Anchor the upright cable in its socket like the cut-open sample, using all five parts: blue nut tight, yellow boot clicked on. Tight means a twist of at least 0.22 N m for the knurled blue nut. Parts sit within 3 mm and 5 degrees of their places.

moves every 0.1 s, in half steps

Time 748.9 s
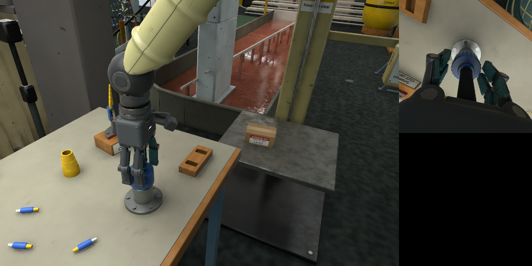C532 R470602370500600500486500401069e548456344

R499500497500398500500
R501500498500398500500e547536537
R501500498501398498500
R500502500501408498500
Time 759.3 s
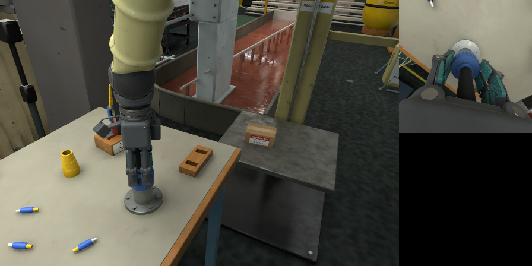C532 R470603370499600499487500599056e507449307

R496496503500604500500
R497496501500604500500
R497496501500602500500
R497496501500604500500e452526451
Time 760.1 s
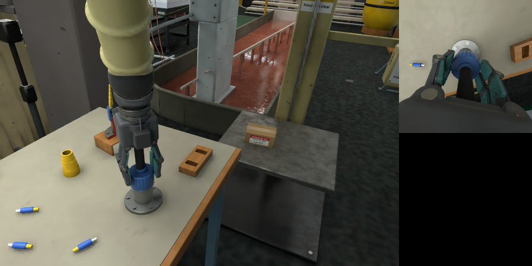C532 R470603370500600500590500544056e491457291

R497494501502500501513
hold
hold
hold
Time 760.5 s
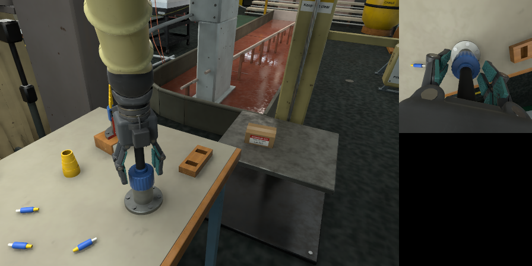C532 R470603370499600500590500544070e491456291

R502502501498490499500
R502502501499452497500
R502500501501414498500
R500498500500398500500
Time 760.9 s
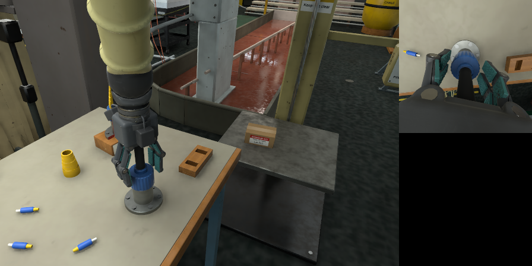C532 R470603370500600500576500564070e495454295

R501498498500396500500
R498500499500396500500
R498500499500396500500e554482554
R500500500500398500500
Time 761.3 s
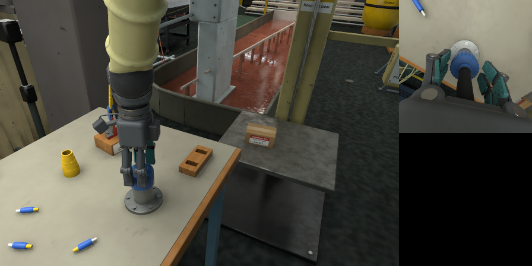C532 R470603370500600500497500600070e506450306

R503500499500398500500
R501500498501398498500
R498498499501396498500e552496549
R498498499500398500500
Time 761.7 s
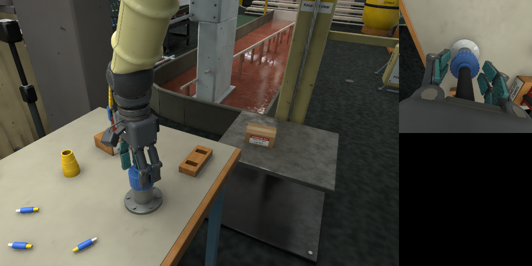C532 R470603370500600500426500567070e517448316

R502500501500398500500
R502500501501398498500
R499500497501398498500
R499500497498398499500
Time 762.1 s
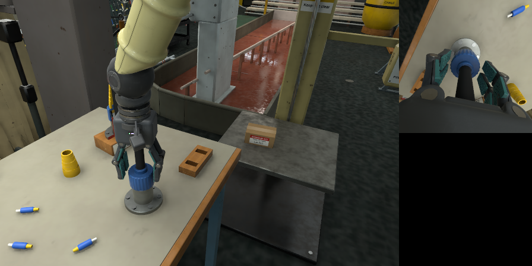C532 R470603370500600501400500505070e527448326

R501500498498398499500e559516554
R502500501500398500500
R500500500500398500500
R499500497500398500500
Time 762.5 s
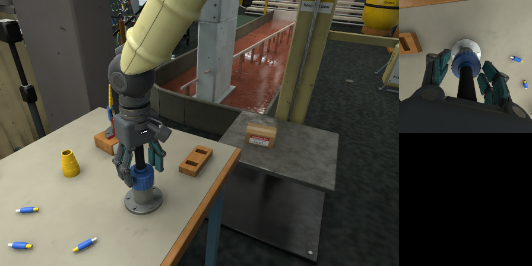C532 R470603370500600500433500425070e539452337

R501500498500398500500e554528545
R500500500500398500500
R500502500500398500500
R501502498500398500500e548536540
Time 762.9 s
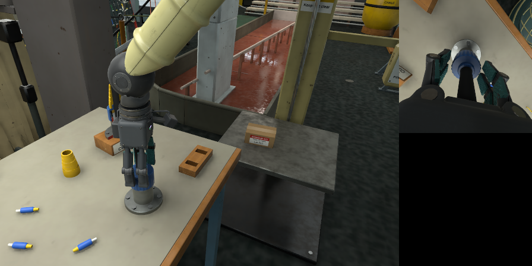C532 R470603370500600500506500400070e550459346

R501500498500396500500
R500500500500398500500e544538534
R500500500500408500500
R498500499500446500500
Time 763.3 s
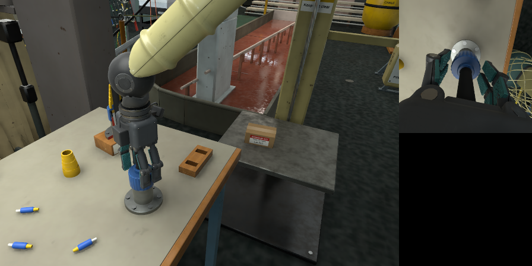C532 R470603370500600500574500432070e560466354

R499500497500482500500
hold
hold
R500498500500502500460
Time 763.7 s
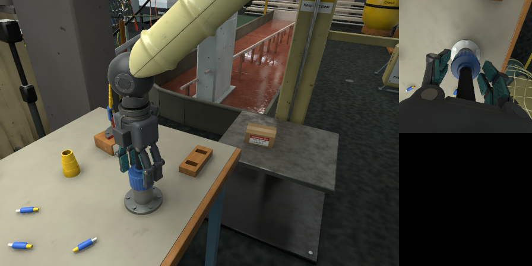C532 R470603370500600500579500439070e560467354

R500500500500500500460
R498500499500500500460
R498500499502500501490
R498500499502510501490
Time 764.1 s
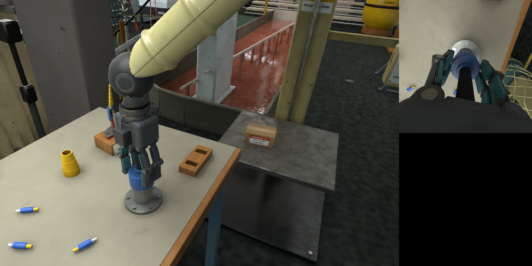C532 R470603370500600500579500438057e560467354

R498500499502550501490e485486489
R498500499502588501500
R498500499502604501500
R497500501502606501500
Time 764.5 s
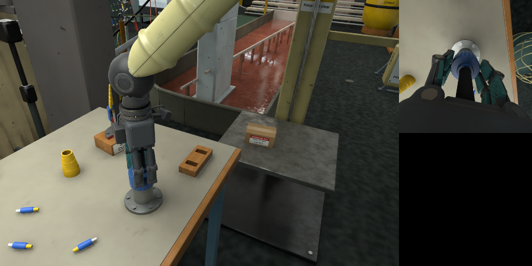C532 R470603370500600500543500410057e555462350

R497500501502606501500
R497498501500608500500e450468461
R497498501500606500500
R496498503500606500500
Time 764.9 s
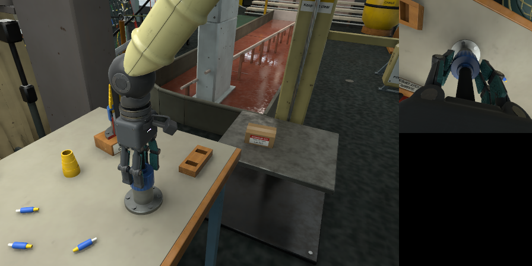C532 R470603370500600499455499411057e544455341

R496498503500606500500
R496498503502606501500e447478453
R498498504502606501500
R498498504502606501500
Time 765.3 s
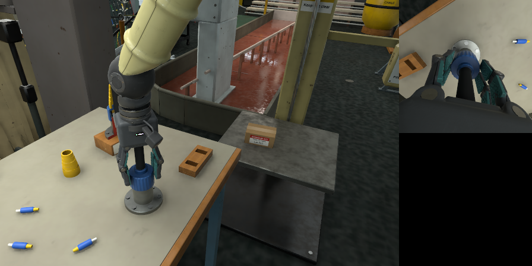C532 R470603370500600499404500471057e532450331

R498496504502606501500
R500496504502606501500
R500496504502606501500e448492451
R500496504503606499500
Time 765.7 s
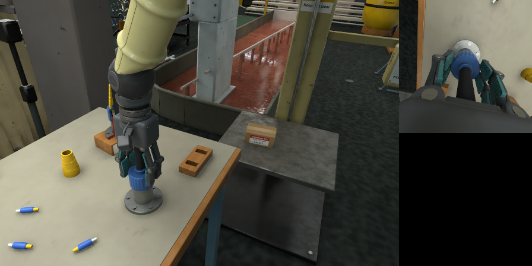C532 R470603370500600499413500549057e521448321

R500496504503606499500
R500496504503606499500
R500496504501608498500e447506449
R501496503500606500500
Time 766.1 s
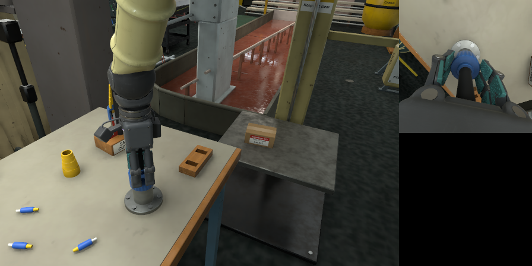C532 R470604370500600499476500597057e510449310

R501496503500606500500
R499494502500602500500
R499494502500582500500
R499494502500560500500
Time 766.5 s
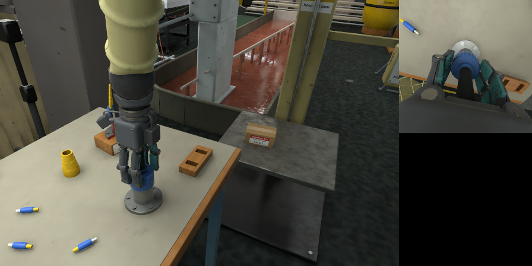C532 R470604370499600500546501589057e500452300

R499494502500540500500
R499494502500526500500
hold
hold
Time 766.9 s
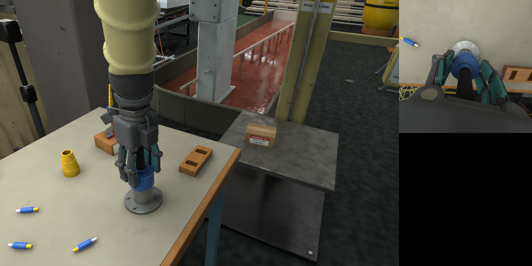C532 R470604370500600499562501579057e497453298

R498496499503506499514
hold
R501496498500504500500
hold
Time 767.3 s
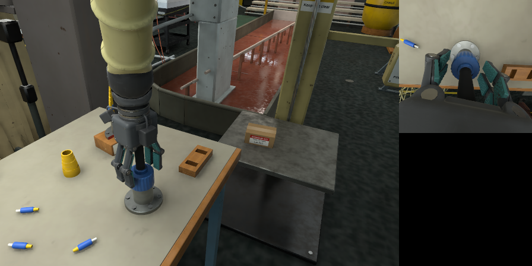C532 R470603370500600500563500577072e496453297

hold
hold
hold
R498482499
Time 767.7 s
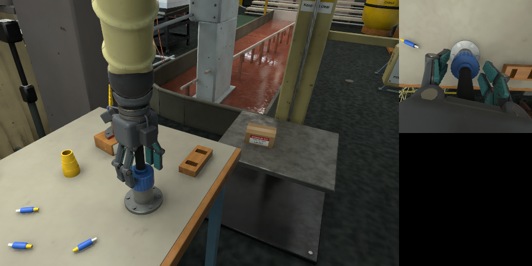C532 R470603370500600500564500577072e496453297

R500462500
R501434498
R502416496
R500410500
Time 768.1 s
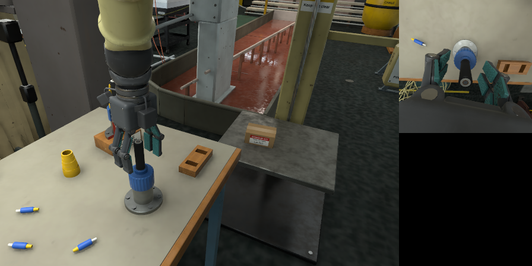C532 R470590370500600500564500577072e499446291

R499420502500500500497e521460470
R489442506502496501500e517472483
R475468510503492504500e510488498
R452496522505484509500
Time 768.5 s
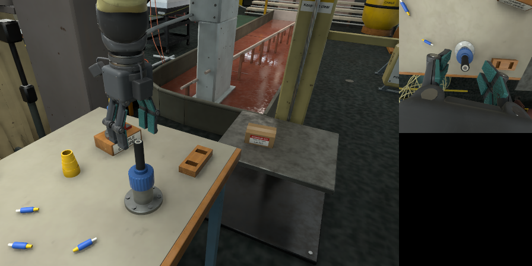C532 R467577371498600502561500579069e502439286

R430520531507474512500
R408530541510464516500
R392534547512458521500
R385536548510458525500
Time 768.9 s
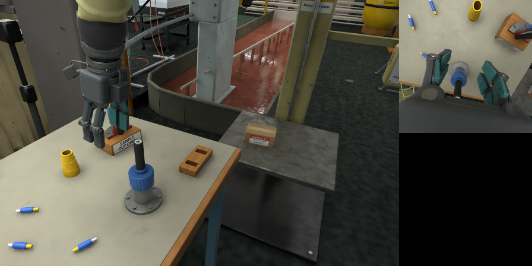C532 R448582379486599506540500592069e503446298

R386536550510458527500
R387536548507458528500
R392534547505460527500
R411532538504466524500
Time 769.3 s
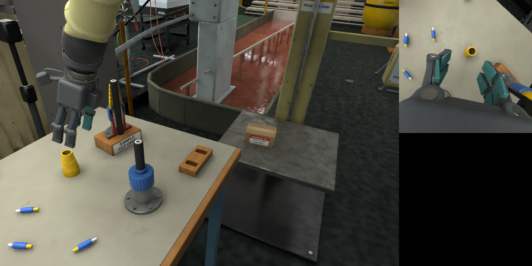C532 R424590390466594503509500600069e506461318

R435530529502474519500
R463528518501486512500
R483526508501494507500
R494518499
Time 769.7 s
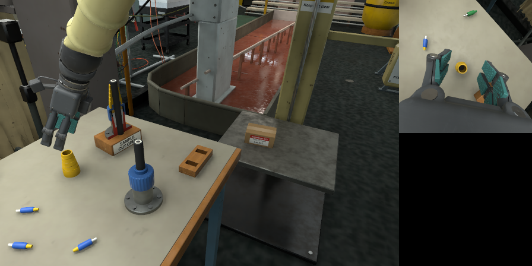C532 R414596394458591498496500600069e508473327

R499510497
R499504497
hold
hold
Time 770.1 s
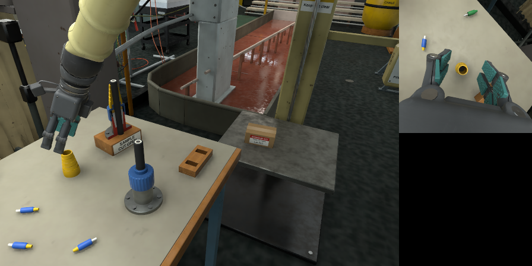C532 R414598394457591499496500600069e508474328

R500500500
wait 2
R498512499
R494528499
R493548501
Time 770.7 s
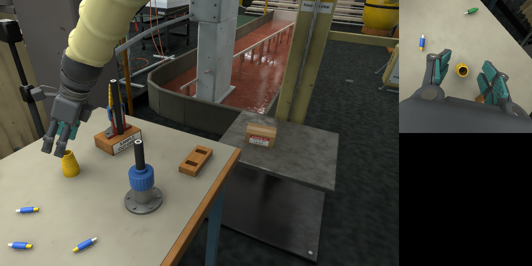C532 R413602394458591499496500600069e507476328

R493562501
R496564500
R500556500
R501542498
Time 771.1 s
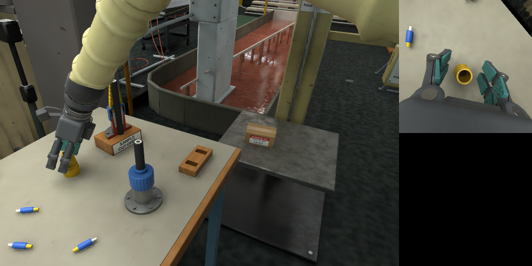C532 R412615394458591498496500600069e505486331

R501530498
R501518498
R500508500
R500502500
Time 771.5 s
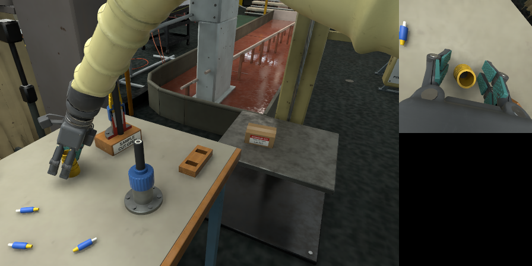C532 R412619394457590499496500600069e505489332

R500502500
hold
hold
hold
R501498498500500500460
